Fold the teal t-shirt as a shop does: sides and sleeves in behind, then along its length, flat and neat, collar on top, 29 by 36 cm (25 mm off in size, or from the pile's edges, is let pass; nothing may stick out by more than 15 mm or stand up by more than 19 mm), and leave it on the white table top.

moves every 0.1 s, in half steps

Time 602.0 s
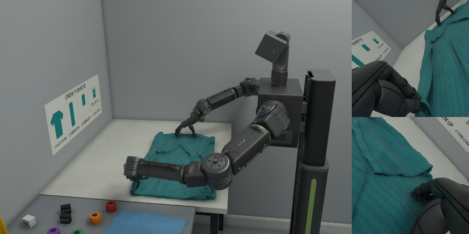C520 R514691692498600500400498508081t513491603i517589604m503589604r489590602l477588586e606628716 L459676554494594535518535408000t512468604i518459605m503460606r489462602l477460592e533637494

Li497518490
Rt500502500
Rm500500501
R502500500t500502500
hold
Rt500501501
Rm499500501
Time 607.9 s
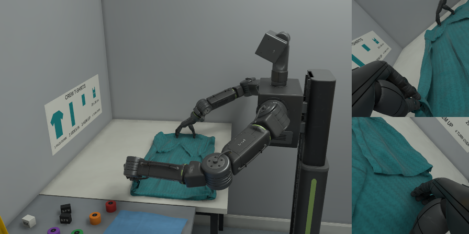C520 R514691692497600500400497508081t513493603i517589604m503590605r489590602l477588586e606628716 L459676554494594535518535408000t512467604i518459605m503460606r489462602l477460592e533637494

Rt499497500
hold
Rt500497499
Rt500498499
hold
Rt500499500m500499500
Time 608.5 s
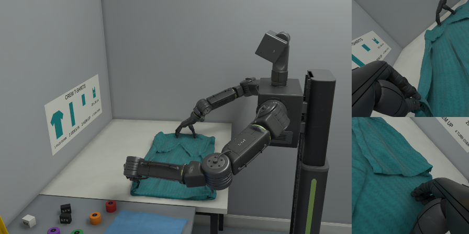C520 R514691692497600500400497508081t513489603i517589604m503590605r489590602l477588586e606628716 L459676554494594535518535408000t512467604i518459605m503460606r489462602l477460592e533637494

hold
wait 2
L507500498500502500500
L514502493502504500500
L521504489502506500500
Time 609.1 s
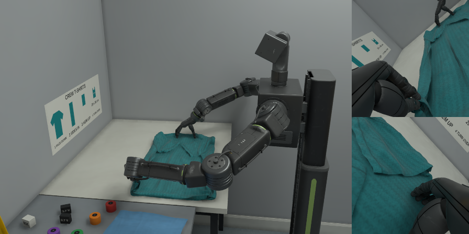C520 R514691692497600500400497508081t513489603i517589604m503590605r489590602l477588586e606628716 L460676553494593535517536408000t512467604i518459605m503460606r489462602l477460592e534637494

L528508484502510500500
Rt500501500 L533512481502512500500
L538516480502514500500
L540520481502514500500
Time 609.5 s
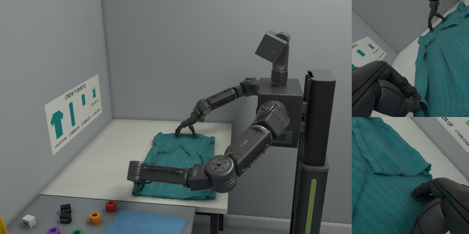C520 R514691692497600500400497508081t513490603i517589604m503590605r489590602l477588586e606628716 L465678550496593536511537408000t512467604i518459605m503460606r489462602l477460592e536638491

L539524483502514500500
L537530484504512501500
Rt500501500 L534534486504510501500
Rt500502500 L531534489502510500500
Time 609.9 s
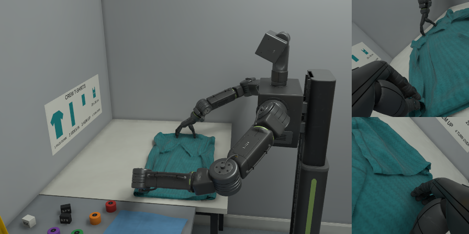C520 R514691692497600500400497508081t513490603i517589604m503590605r489590602l477588586e606628716 L470682548498592538505538408000t512467604i518459605m503459607r489462602l477460592e539640489

Rt500502500m499498500 L527532492502508500500
Rt500502501 L522528495500508500500
Rt500503501 L515520495
L511512497500504498500
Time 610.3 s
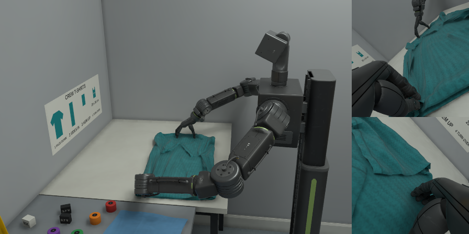C520 R514691692498600500400498508081t513492603i517589604m503589605r489590602l477588586e606628716 L474687547499592539501539408000t512467604i518459605m503459607r489462602l477460592e541641488

Rt500502500m500499500 L506506499
hold
L502502500500500500500
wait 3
Rm500500501
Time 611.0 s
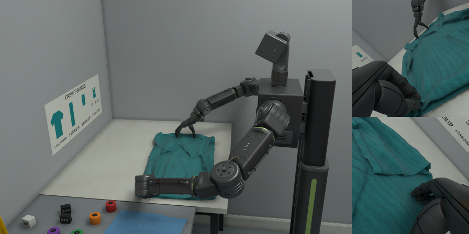C520 R514691692498600500400498508081t513493603i517589604m503589605r489590602l477588586e606628716 L474688547500592539500539408000t512467604i518459605m503459606r489462602l477460592e541642489

hold
hold
Rt501500500
hold
hold
hold
hold
hold
Rt500501500
hold
hold
Rm499500500
Rt499500500
hold
hold
hold
hold
hold
hold
hold
hold
hold
Rm500501499
hold
hold
hold
hold
Rm500500501
Rm500499501
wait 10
Rt501500500
hold
Rm499498500
hold
Rm499498501
Rt500501500
hold
Rt499500500
Rt499497500m500499500
Rt499496500
hold
hold
hold
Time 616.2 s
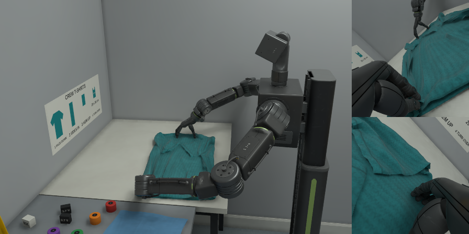C520 R514691692497600500400497508081t513490603i517589604m503590605r489590602l477588586e606628716 L474688547500592539500539408000t512467604i518459605m503459606r489462602l477460592e541642489

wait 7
Rt500501500
hold
Rt500502500
hold
Rt500502500
Rt500502500
hold
hold
hold
Rm499500500
hold
hold
hold
hold
hold
Rm500499500
hold
hold
Rm500499501
hold
hold
Rt500500501
Rt500497500
hold
Rt500497500
hold
hold
hold
Rt500499499
Rm499500499
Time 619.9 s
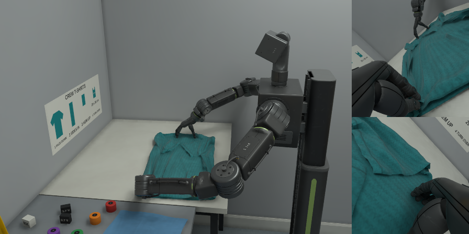C520 R514691692497600500400497508081t513489603i517589604m503590606r489590602l477588586e606628716 L474688547500592539500539408000t512467604i518459605m503459606r489462602l477460592e541642489

L500498500
Rt499500500 L498496500
Rt500501501 L494492501
Rm500499501 L489490502e488492507
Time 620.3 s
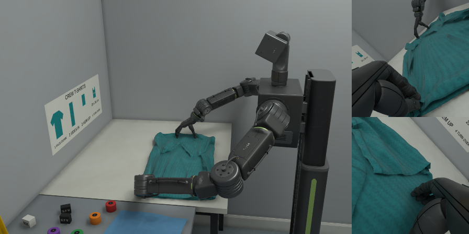C520 R514691692498600500400498508081t513489603i517589604m503590605r489590602l477588586e606628716 L474687547500592539501539408000t511467604i518459605m503459606r489462602l477460592e541642489

L483488502
L481490504
L477492503
L474496504
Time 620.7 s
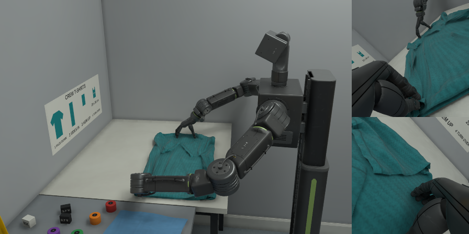C520 R514691692498600500400498508081t513489603i517589604m503590605r489590602l477588586e606628716 L471686548500592539500539408000t511467604i518459605m503459607r489462602l477460592e538641491

L475500502
L477502503
L481504502
Rt499500500 L485506501
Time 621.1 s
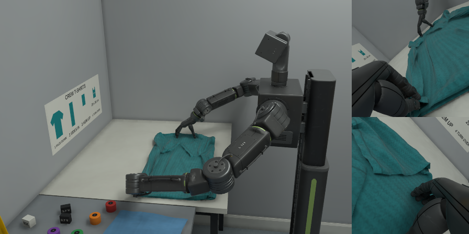C520 R514691692498600500400498508081t513489603i517589604m503590605r489590602l477588586e606628716 L466686548500592539500539408000t511467604i518459605m503459607r489462602l477460592e535641495

L490504500
L494502501
hold
hold
L502500500
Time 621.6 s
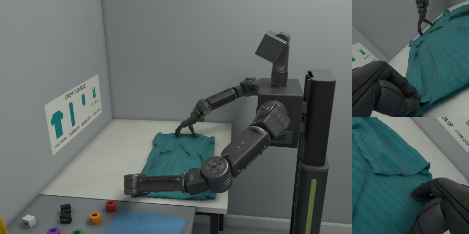C520 R514691692498600500400497508081t512489603i517589604m503590605r489590602l477588586e606628716 L465687548500592539500539408000t511467604i518459605m503459607r489462602l477460592e533642497

hold
Rt500501500
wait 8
Rt501501500
Rt501502500
hold
Rt500502500
Rt500502500
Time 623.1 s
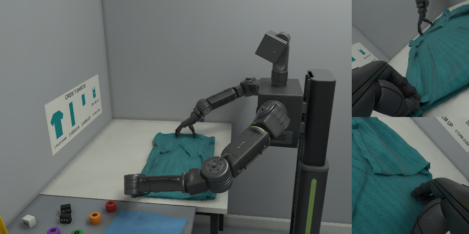C520 R514691692497600500400497508081t513491603i517589604m503590605r489590602l477588586e606628716 L465687548500592539501539408000t511467604i518459605m503459607r489462602l477460592e533642497

hold
Rt500502500
Rt500502501
Rt500501501
hold
hold
Rt500500499
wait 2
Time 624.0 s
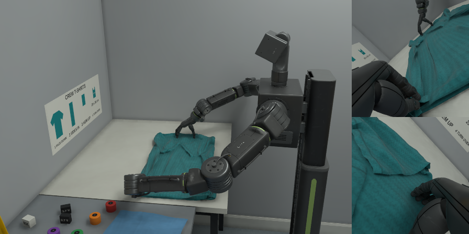C520 R514691692498600500400498508081t513494603i517589604m503590605r489590602l477588586e606628716 L465687548500592539501539408000t511467604i518459605m503459607r489462602l477460592e533642497

hold
Rt500499501
Rt499497501m499500500
Rt499496500
hold
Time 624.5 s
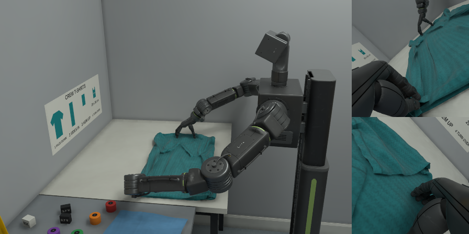C520 R514691692498600500400498508081t513490603i517589604m503590605r489590602l477588586e606628716 L465687548500592539501539408000t511467604i518459605m503459607r489462602l477460592e533642497

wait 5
Rm500499500
hold
hold
hold
Rt501501500
hold
L506500499
Rt500502500 L513500499
L517502498
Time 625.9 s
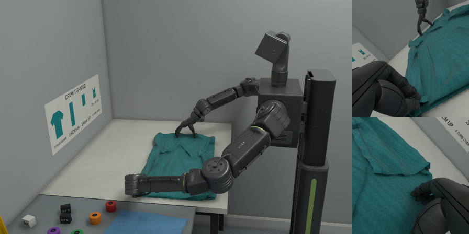C520 R514691692498600500400498508081t513491603i517589604m503590605r489590602l477588586e606628716 L466687548500592539501539408000t511467604i518459605m503459607r489462602l477460592e534642496

Rt500502500 L519502498
Rt500502500m500500501 L519502498
L521504497
Rt500502501 L517502498
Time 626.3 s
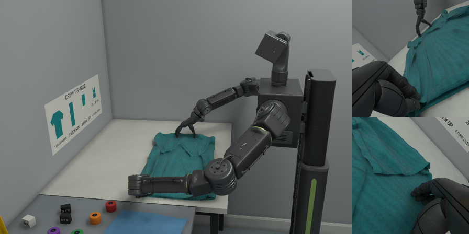C520 R514691692497600500400497508081t513493603i517589604m504590606r489590602l477588586e606628716 L469688548500592539501539408000t511467604i518459605m503459607r489462602l477460592e536642493

Rt500501501
Rt500498500
Rt500497500
Rt499496499
hold
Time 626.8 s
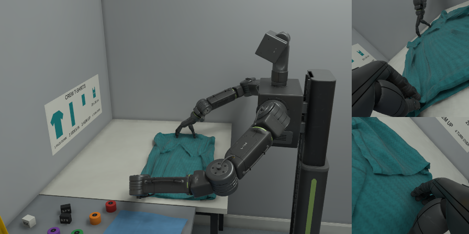C520 R514691692497600500400497508081t513490603i517589604m504590606r489590602l477588586e606628716 L470688548500592539501539408000t511467604i518459605m503459607r489462602l477460592e537642493

hold
Rm500499500
L502500499t505473486i498514493m502509494r500497501l499497501
Rt499500500m499499499 L501498496t503491495i499499499m500494499r499490501l497490502
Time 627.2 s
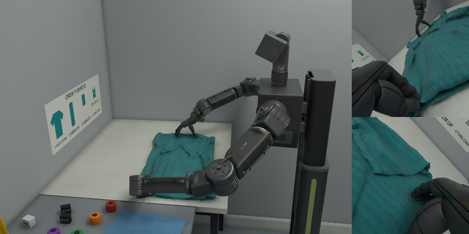C520 R514691692497600500400497508081t512489603i517589604m504590605r489590602l477588586e606628716 L470688547500592539501539408000t511467604i518458605m501459606r489461602l477459592e537642493

Rt500500501 L501498494t502511500i500485501m501486499r499481501l498480501
L499498494t502518501i500483501m501483500r499480500l500477500
L499496494t501522502i500483499m502482499r501487500l502485499
Rt501501500 Lt500512501i500489499m501488499r502492499
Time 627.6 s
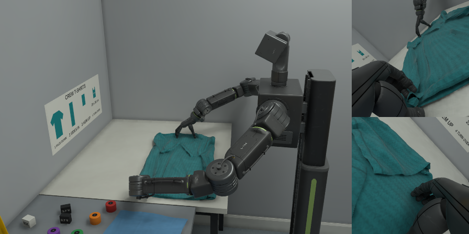C520 R514691692498600500400498508081t512489603i517589604m503589605r489590602l477588586e606628716 L469688546500592539501539408030t513483605i518440606m503440605r489441603l476437593e537642492

Rm500500501 L501496494t500504500i500495499m501495499r501495500l501498499
L501496494m500499500
L499498494r500498500
L499498494
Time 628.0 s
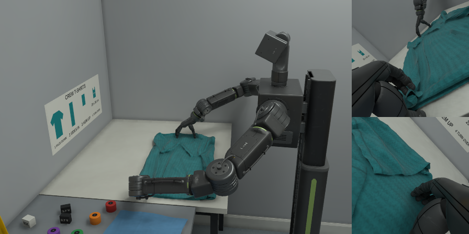C520 R514691692498600500400498508081t513490603i517589604m503590605r489590602l477588586e606628716 L469687546500592539501539408035t513484604i518437605m503437605r489437602l477435592e537642492

hold
hold
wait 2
L502492499
L501486494498498500500
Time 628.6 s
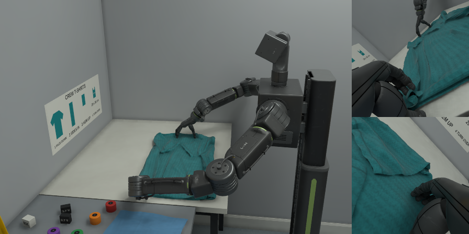C520 R514691692497600500400497508081t513490603i517589604m503590605r489590602l477588586e606628716 L469687545500592539501539408035t513484604i518437605m503437605r490437602l477435592e537641492

L502476490
L503470488496496501500
L509466490496492501500
L515464489494488501500
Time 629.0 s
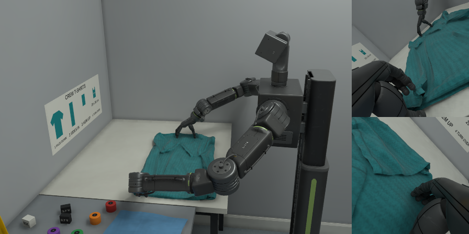C520 R514691692497600500400497508081t513490603i517589604m503590605r489590602l477588586e606628716 L469683543499593537502537407035t513484604i518437605m503437605r490437602l477435592e538639490

Rt500501499 L525466490492484500500
Rt500502500 L535468490490482500500
Rt500502500 L543472492492482500500
Rt500500501 L545478494494484499500
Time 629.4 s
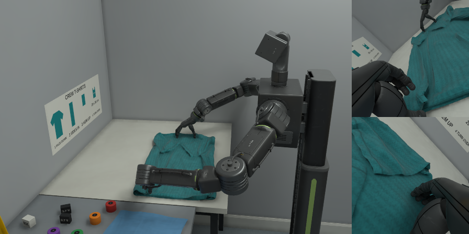C520 R514691692497600500400497508081t513491603i517589604m503590605r489590602l477588586e606628716 L474678542496595532511532406035t513484604i518437605m503437605r490437602l477435592e545634482

Rt500499501 L540484495494488499500
L533490498496490499500
Rt500499500 L523494497
hold
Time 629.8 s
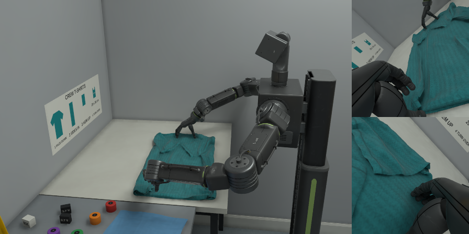C520 R514691692498600500400498508081t513490603i517589604m503590605r489590602l477588586e606628716 L479676541494595529517530406035t513484604i518437605m503437605r490437602l477435592e550630477

hold
hold
L502498500
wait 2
L511498498500502500500
L522498495500504500500
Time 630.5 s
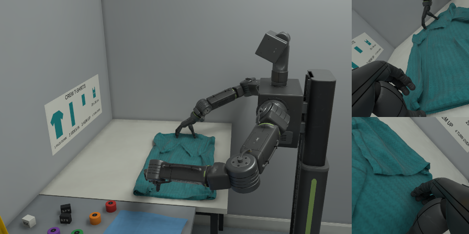C520 R514691692498600500400497508081t513489603i517589604m503590605r489590602l477588586e606628716 L480676541494595529517530406035t513484604i518437605m503437605r490437602l477435592e550629476

L537500490500508500500
L550500487500510500500
L563500484500514500500
Rm501500500 L574500483500516500500
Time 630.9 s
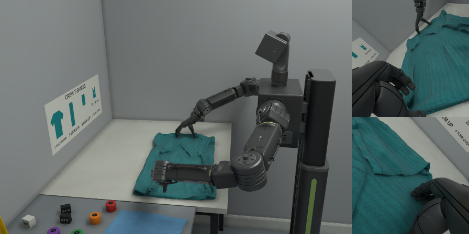C520 R514691692498600500400497508081t513489603i517589604m503590605r489590602l477588586e606628716 L488676539496595529512530405035t513484604i518437605m503437605r490437602l477435592e554626473

L583500481500518498500
L585500481500518498500
L587500482500520498500
L585502481500520500500
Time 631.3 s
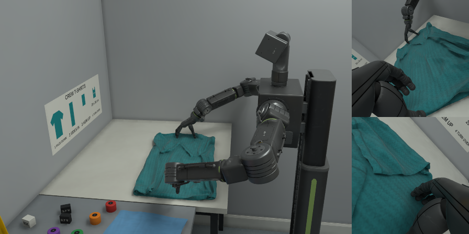C520 R514691692498600500400498508081t513489603i517589604m504590605r489590602l477588586e606628716 L502676536499595530502530405035t513484604i518437605m503437605r490437602l477435592e560618469

Rm499499500 L585504481500520500500
L585506481500518500500
L585512481500518498500
L583518481500516498500
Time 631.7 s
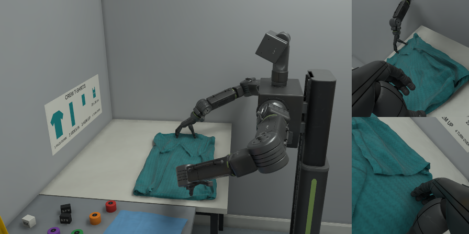C520 R514691692498600500400498508081t513489603i517589604m503590605r489590602l477588586e606628716 L515678534502595530493530405035t513484604i518437605m503437605r490437602l477435592e565608467

L576522483500516498500
L567522487498514500500e520480494
Rt500501500 L554520490498512500500e513490497
L539514491
